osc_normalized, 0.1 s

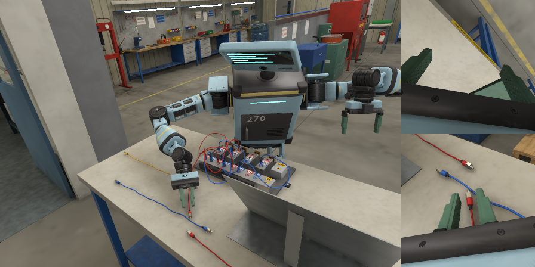R 622 -355 42, 84 20 -50, 24 -97 1, 26. L 372 336 207, 19 0 -98, 0 100 0, 110. Base. Camera 1287 -168 686, -88 -14 -45, -11 99 -10

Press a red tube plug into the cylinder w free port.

[0.008, 0.001, -0.012, 0.000, 0.000, 0.000, 0.54, 0.000, 0.000, 0.000, 0.000, 0.000, 0.000, -1.00, 0.000, 0.000, 0.000]
